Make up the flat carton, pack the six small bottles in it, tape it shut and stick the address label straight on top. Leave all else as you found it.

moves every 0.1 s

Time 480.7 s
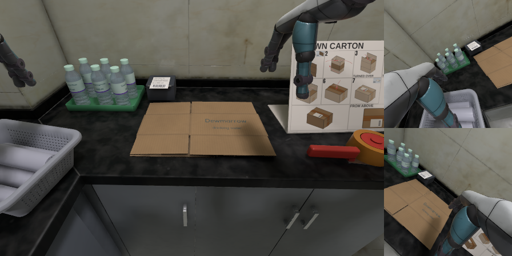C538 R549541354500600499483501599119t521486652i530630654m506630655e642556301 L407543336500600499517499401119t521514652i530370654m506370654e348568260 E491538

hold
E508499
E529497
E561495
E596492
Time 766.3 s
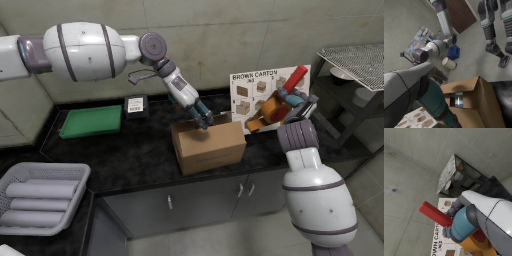C546 R583600397475503597593530523016t520542653i529577654m506578654e587647242 L497614380522595521428502570119t521514652i530370653m505370654e373544337 E520546

R501499515500498510500
R500499507500499505500
hold
hold
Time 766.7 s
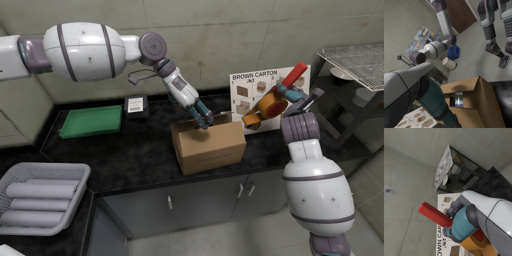C546 R583599402473500596588541525016t520541653i531577654m506578654e586647246 L497614380523595521428502570119t521514652i530370653m505370654e373545337 E520546

hold
R500499500
L497506499
L492517498
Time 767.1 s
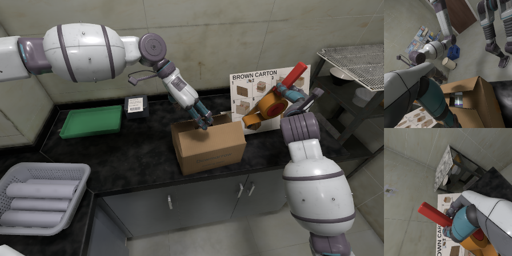C546 R583599402473500596588541525016t520541653i531577654m506578654e586647246 L497616380522595521428502570119t521514652i530370653m505370654e373545337 E520546

L491527497e495507496
L493531498e499508499
L498525499
Rt506532488i499479492 L500514499
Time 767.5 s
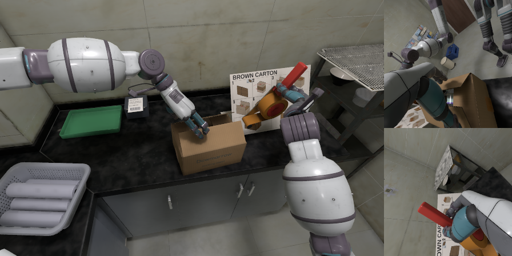C546 R583599402473500596588541525016t520541653i531577654m506578654e586646246 L494627379523595520428502570119t521514652i530370653m505370654e372548336 E520546

hold
hold
L499500499
hold
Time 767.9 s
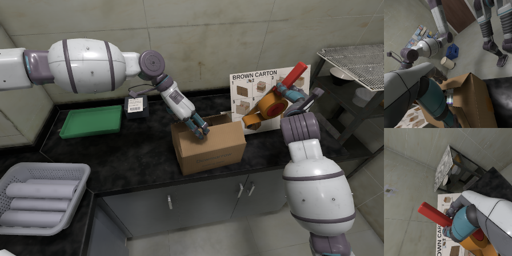C546 R583599402473500596588541525016t521541653i531577654m506578654e586647246 L494627379523595521428502570119t521514652i530370653m505370654e372548336 E520546

hold
L500504500t500497501i500503501m500503500
L499509499t500494501i500507501m500507500
L498514498t500491501i500510501m500510500
